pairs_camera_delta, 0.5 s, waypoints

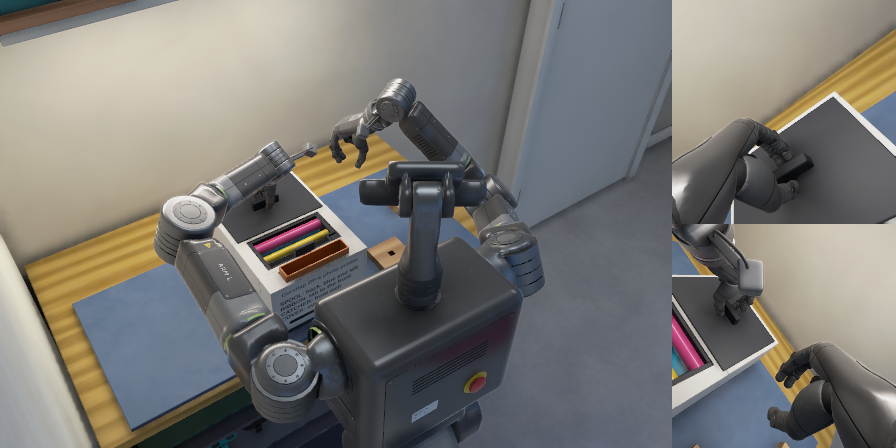R 32 -151 1548, 1 71 70, -84 -38 40, 32, tips 15 23 124, 24 71 126, 7 70 126, -10 40 66, -22 39 60. L -171 -57 1574, 2 70 71, 56 58 -59, 24, tips 15 -27 125, 23 -66 126, 7 -66 125, -10 -42 59, -22 -41 53. Base. Camera 1222, -1 -73 -68

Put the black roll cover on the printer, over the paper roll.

R: position x=+0 y=+0 z=+0 grip=+1 thumb thumb_x=+0 thumb_y=+0 thumb_z=+0 index index_x=+0 index_y=+0 index_z=+0 middle middle_x=+0 middle_y=+0 middle_z=+0 ring ring_x=+0 ring_y=+0 ring_z=+0 little little_x=+0 little_y=+0 little_z=+0 | L: position x=-1 y=-53 z=-50 grip=-1 thumb thumb_x=+0 thumb_y=+0 thumb_z=+0 index index_x=+0 index_y=-1 index_z=+0 middle middle_x=-1 middle_y=-1 middle_z=+0 ring ring_x=+0 ring_y=+1 ring_z=+6 little little_x=+1 little_y=+1 little_z=+5 | base forward=+0 left=+0 turn_left=+0.0
